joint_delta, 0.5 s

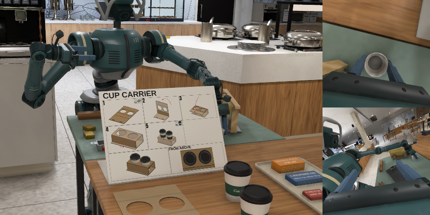R joints 14 46 31 117 -41 91 -26, 313 -269 327, 6 100 -7, 98 -7 -17, 110. L joints 72 15 -67 46 59 -68 -163, 700 152 24, 40 -8 -91, -20 -98 0, 57. Torso joints 309. Base. Camera 1907 -880 572, -82 51 -27, 52 85 3

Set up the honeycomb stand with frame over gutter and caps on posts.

L509522504585504455516487 B500500500
